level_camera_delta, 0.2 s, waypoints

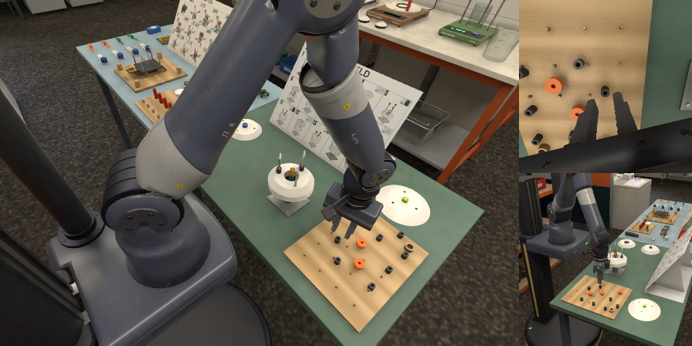R 208 583 372, -1 100 0, -81 0 58, 24. Base. Camera 644, 1 72 69, 100 -2 0

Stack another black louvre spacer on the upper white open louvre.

R500513498500500500500 B500500500
